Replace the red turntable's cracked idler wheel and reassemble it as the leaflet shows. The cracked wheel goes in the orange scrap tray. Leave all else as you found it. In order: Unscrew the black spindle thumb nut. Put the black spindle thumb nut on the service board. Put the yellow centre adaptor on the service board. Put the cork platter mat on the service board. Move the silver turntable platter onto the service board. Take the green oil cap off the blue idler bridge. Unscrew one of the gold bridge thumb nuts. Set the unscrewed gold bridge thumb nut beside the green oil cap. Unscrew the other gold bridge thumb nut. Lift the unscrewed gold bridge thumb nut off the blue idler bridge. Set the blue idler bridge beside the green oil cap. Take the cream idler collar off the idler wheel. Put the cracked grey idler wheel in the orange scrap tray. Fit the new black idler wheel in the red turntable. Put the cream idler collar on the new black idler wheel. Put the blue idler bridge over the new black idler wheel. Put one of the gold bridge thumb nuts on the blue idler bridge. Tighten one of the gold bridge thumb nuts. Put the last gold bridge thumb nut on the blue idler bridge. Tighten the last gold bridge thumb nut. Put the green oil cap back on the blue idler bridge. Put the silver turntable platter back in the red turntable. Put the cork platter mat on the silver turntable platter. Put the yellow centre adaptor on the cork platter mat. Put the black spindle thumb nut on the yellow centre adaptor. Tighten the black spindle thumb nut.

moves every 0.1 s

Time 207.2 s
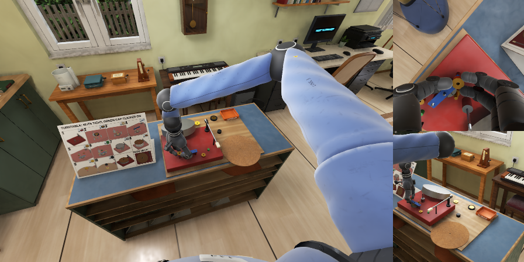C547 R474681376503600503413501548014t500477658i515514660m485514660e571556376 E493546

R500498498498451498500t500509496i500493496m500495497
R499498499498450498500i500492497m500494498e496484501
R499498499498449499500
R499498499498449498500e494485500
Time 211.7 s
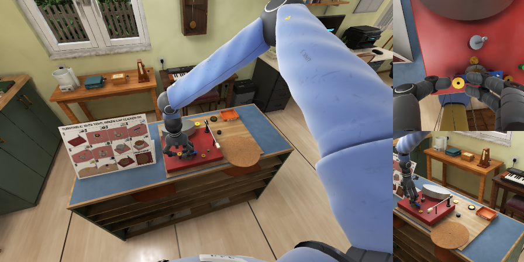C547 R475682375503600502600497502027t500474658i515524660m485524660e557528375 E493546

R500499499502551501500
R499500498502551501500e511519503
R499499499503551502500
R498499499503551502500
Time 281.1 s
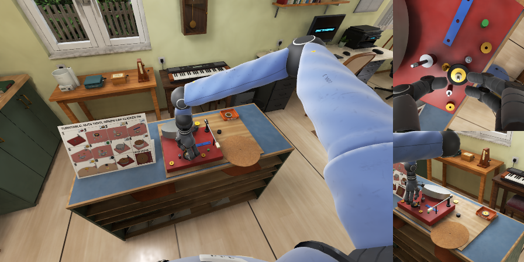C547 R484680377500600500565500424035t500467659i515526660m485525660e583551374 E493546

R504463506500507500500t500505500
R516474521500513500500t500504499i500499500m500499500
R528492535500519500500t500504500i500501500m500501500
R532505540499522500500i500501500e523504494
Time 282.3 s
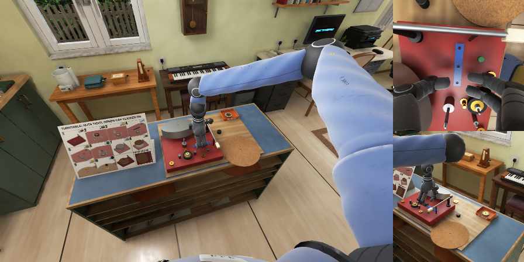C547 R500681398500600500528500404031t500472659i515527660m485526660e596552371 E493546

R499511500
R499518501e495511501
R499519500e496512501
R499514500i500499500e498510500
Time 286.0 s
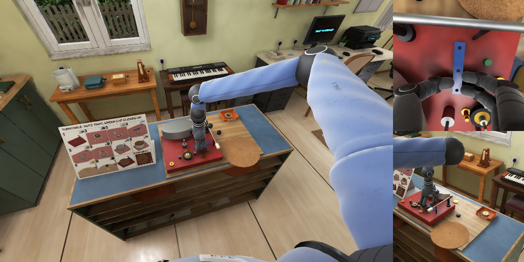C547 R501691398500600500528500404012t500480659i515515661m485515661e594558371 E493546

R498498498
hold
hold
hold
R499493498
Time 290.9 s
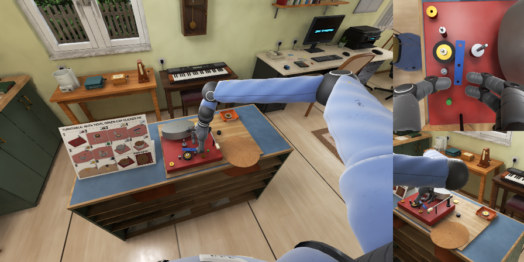C547 R498684391481598497481500598028t500474659i515524660m485525660e614572363 E493546

R500512499
hold
R498502498
R498499499500500500500
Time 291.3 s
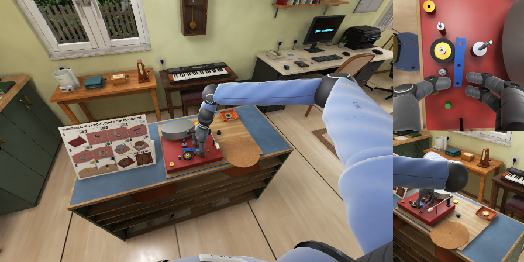C547 R498687391481598496481500598028t500474659i515524660m485525660e614574362 E493546

R499499499
hold
R500501499
R499503499
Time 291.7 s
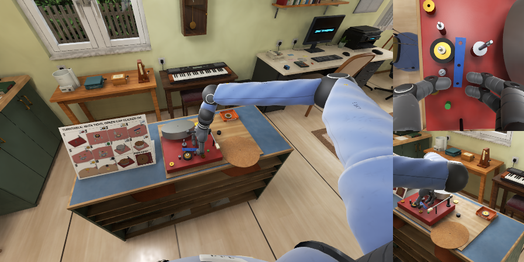C547 R498687391481598496481500598028t500474659i515524660m485525660e614575362 E493546

R499504499
R499504499
R499503499
R499503499
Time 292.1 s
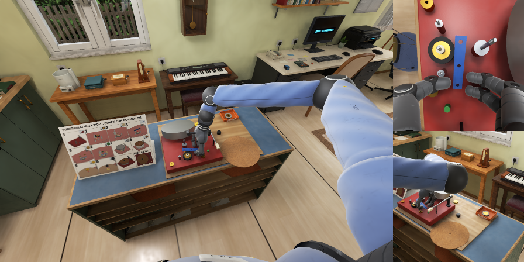C547 R498690391481598496481500598028t500474659i515524660m485525660e613576362 E493546

R500502499
R500502498
hold
hold
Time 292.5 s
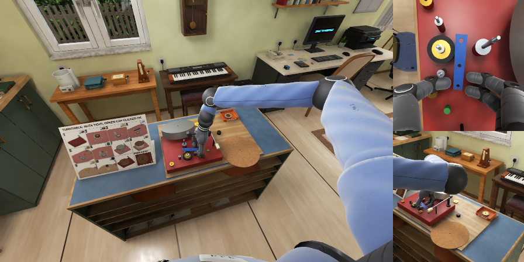C547 R498691391481598496481500598028t500474659i515524660m485525660e613577362 E493546

hold
R499499499t500506500i500495500m500495500
hold
R499500499i500495500m500495500
Rt500503500i500495500m500495500
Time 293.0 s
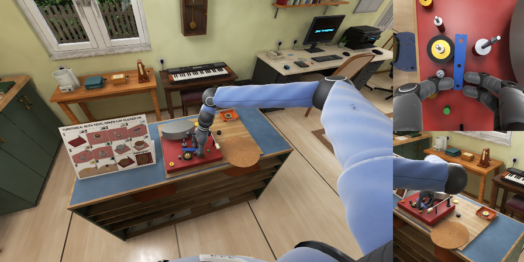C547 R498691391481598496481500598017t500479659i515519660m485520660e613577362 E493546

Ri500495500m500495500
Rt500498500i500495500m500495500
Rt500499499i500499499m500501500
Rt500502499i500499499m500500499
Rt500504498m500500499
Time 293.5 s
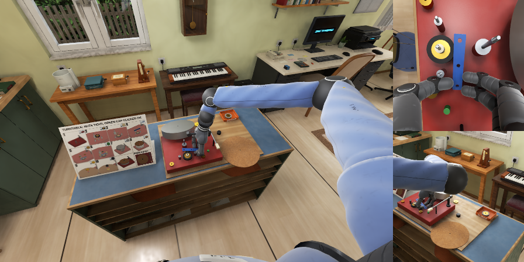C547 R498691391481598496481500598015t500479658i515517660m485517659e613577362 E493546

Rm500499500
Rt500503499i500498499m500498500
hold
Ri500497499
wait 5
R499496499
R499493499e502495500
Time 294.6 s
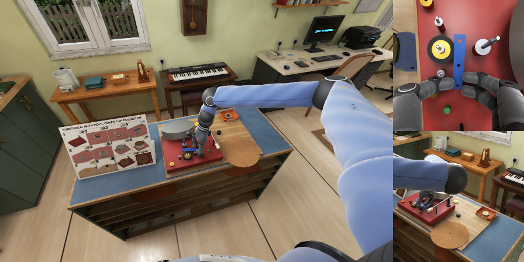C547 R498691391481598496481500598013t500480658i515517660m485516660e613577362 E493546

R499489499m500497498e500493501
R499486499t500503499e503491500
R499482499t500504499i500497499m500496498
R499480498
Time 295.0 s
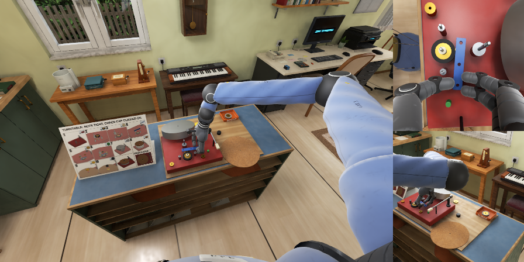C547 R499685391481598497481500598012t500481659i515514659m485516659e614573362 E493546

R497480496500499498500t500505498i500497499m500495498
R495484493501498495500
R491490489502497491500i500498499m500494498
R488497485503497489500e463480517
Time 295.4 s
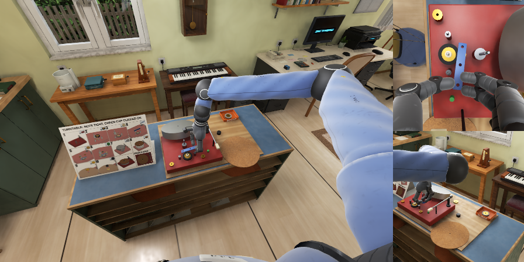C547 R496680388489599498478500598010t500481659i515512658m485516660e609569365 E493546

R487499483503496488500e455470519
R489500483503496487500e450470518
R493501487502497491500e463478512
R497503491501499495500t500504498i500498500m500497499e479487506
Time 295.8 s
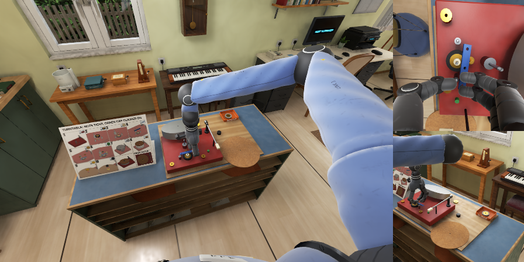C547 R494681382504600502474500596003t500485657i515511658m485511658e592557372 E493546

Rt500503499e491494503
Rt500503502i500498502m500498502
Ri500497502m500498502
R498498499t500503502m500497502
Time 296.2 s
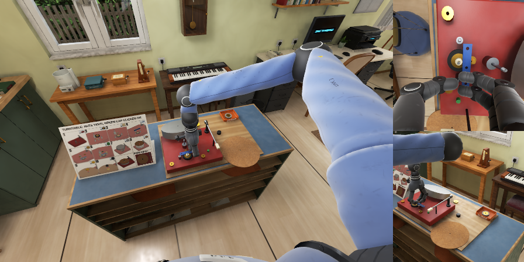C547 R494681381505600501474500597000t500489658i515509660m485509660e589555373 E493546

R499499499t500493501i500508501m500508501
R501499502500497500500t500485501i500516500m500516500
R503499505500495501500i500515500
R505499507499494502500t500492500
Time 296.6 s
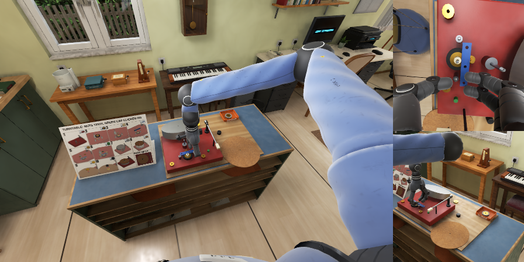C547 R495681383504600501469500595024t500476659i515522660m485523660e590555373 E493546

R506499507499493502500t500497499
R506498508499492502500
R504498508499492502500
R503498507500493502500
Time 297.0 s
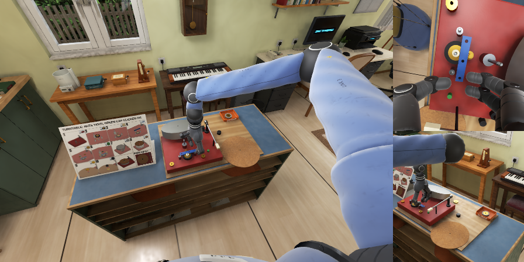C547 R497681387501600500459500591028t500474658i515524660m485525660e595555371 E493546

R503499504500495501500
hold
R500499500500499500500
hold
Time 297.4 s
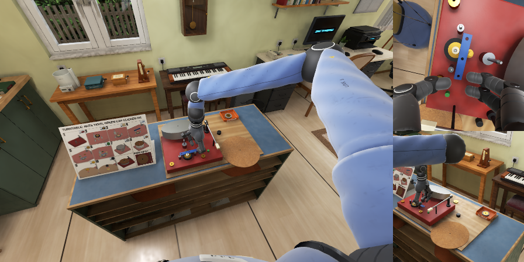C547 R498681388500600500455500589028t500474658i515524660m485525660e596555371 E493546

hold
R499504499
R499509499
R499512498
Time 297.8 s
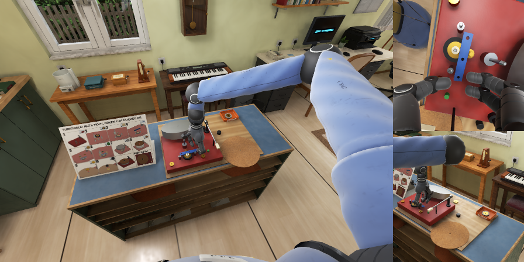C547 R498684388500600500455500589028t500474658i515524660m485525660e596556371 E493546

R499511499e497506501
R499507498
hold
hold
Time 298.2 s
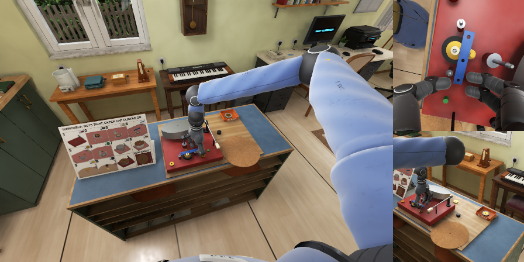C547 R498686388500600500455500589028t500474658i515524660m485525660e595557371 E493546

hold
hold
R499501499
R499503499
R499504499
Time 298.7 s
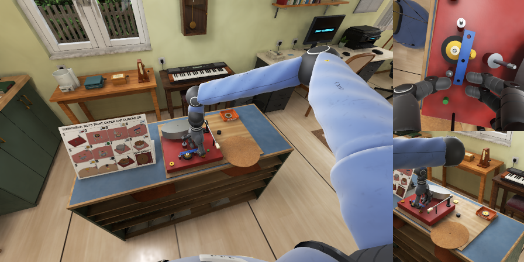C547 R498687388500600500455500589028t500474658i515524660m485525660e595557371 E493546

R499504499
R499504499
R499504499
hold
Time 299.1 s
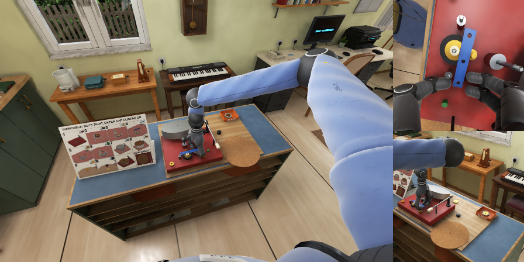C547 R498689388500600500455500589028t500474658i515524660m485525660e595559371 E493546

hold
hold
Rt500507500i500495500m500495500
hold
Ri500495500m500495500
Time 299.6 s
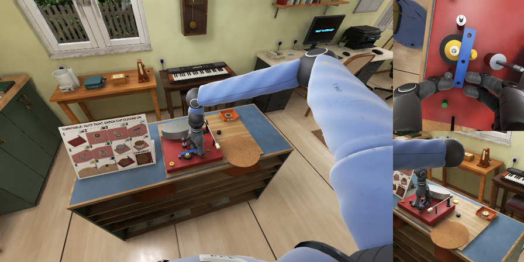C547 R498689388500600500455500589020t500479658i515521660m485521660e595559371 E493546

Rt500498500i500500499m500495500
Ri500500499m500495500
Rm500495500
Rm500495500
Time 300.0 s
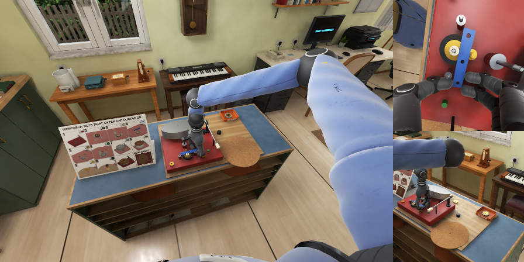C547 R498689388500600500455500590019t500477659i515521660m485516660e595559371 E493546

Rm500495500
Rt500502500m500500499
Rt500504499i500498500m500500499
Rt500506498i500497499m500498498
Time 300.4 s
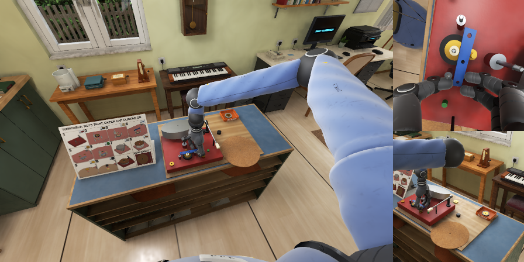C547 R498689388500600500455500589016t500479658i515520660m485514660e595559371 E493546

Rt500506497i500496498m500496498
Rt500504498i500496499m500495498
hold
hold
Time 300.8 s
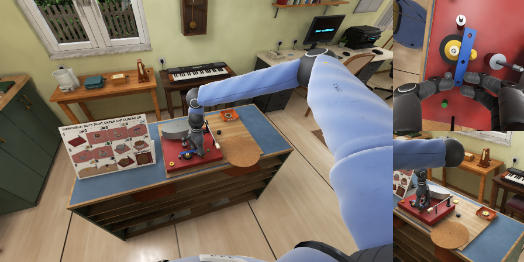C547 R498689388500600500455500590014t500480657i515519659m485514660e595559371 E493546

hold
Rt500503499
R499497498i500498499
hold
R500496499t500502499
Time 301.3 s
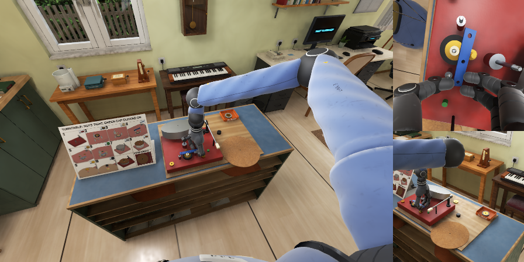C547 R498689388500600500455500590013t500480658i515519659m485514661e595559371 E493546

R500497499t500502500
R499497499i500499500
R499497498
hold
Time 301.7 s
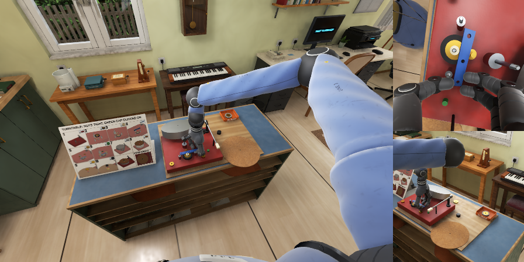C547 R498688388500600500455500589014t500480658i515519660m485514661e595558371 E493546

R499497499
R499498499
hold
hold
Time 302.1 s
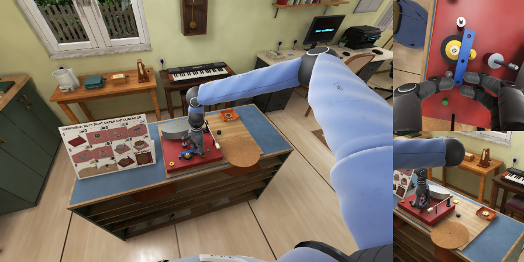C547 R498688388500600500455500590014t500480658i515519660m485514661e595558371 E493546

R500499498t500502499
hold
R501499498
R501499498
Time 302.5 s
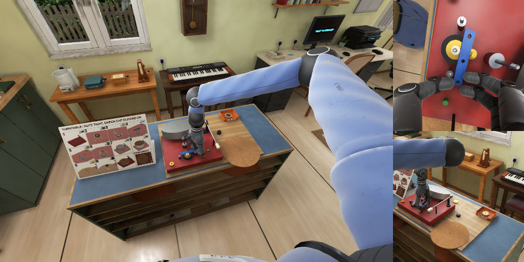C547 R498688388500600500455500590014t500480658i515519660m485514661e596558371 E493546

hold
hold
hold
Rt500501500m500497499
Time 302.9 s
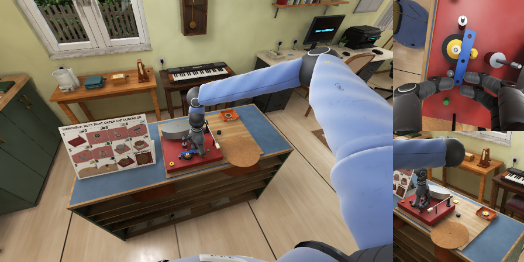C547 R499688388500600500455500590014t500480658i515519660m485514660e596558371 E493546

Rt500499500i500500501m500499500
Rt500498500i500502500m500502500
Rt500497500i500503500m500503500
Rt500496500i500505500m500505500
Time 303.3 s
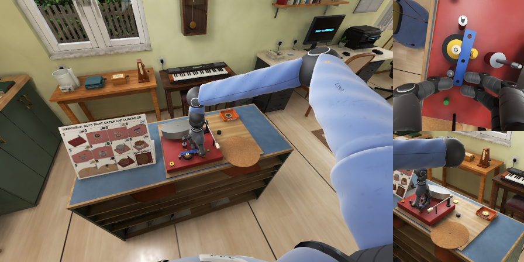C547 R499688388500600500455500589018t500477659i515521660m485515661e596558371 E493546

Ri500503500m500509500
Rt500499500m500507500
hold
hold
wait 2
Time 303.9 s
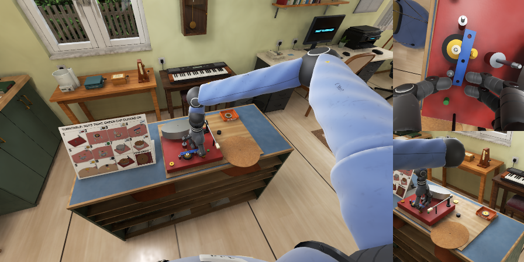C547 R499688388500600500455500589025t500475659i515523660m485523661e596558371 E493546

hold
R499499499500499500500
R497500499500498500500
R497501498500497500500
R497502498500497500500
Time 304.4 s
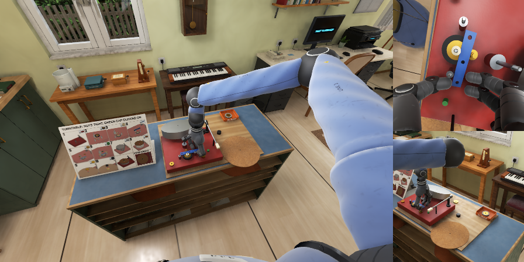C547 R498688388500600500453500588025t500475659i515523660m485523661e595559371 E493546

R498502499
R499502499
R499501499
R499500499
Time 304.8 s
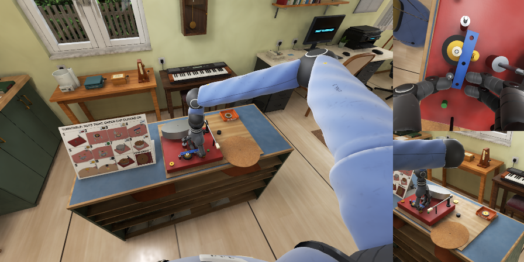C547 R498690387500600500452500588025t500475659i515523660m485523661e595559371 E493546

R499500499
hold
hold
hold
